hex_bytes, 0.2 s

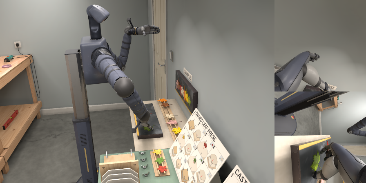R 28 812 1416, 49 78 39, -62 -1 79, 44, tips 15 6 125, 15 87 126, 6 44 73, -10 41 64, -22 40 58. L 93 279 1894, 44 21 -88, -88 32 -36, 96, tips 15 12 123, 21 -106 124, 4 -106 125, -13 -107 122, -28 -104 102. Camera 857, -2 37 93, 100 5 0

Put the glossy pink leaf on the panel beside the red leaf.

7F48017E9800800800893800800800800800800800800800800800800800800800800800800800800800000800800800800800800800800800800800800800800800
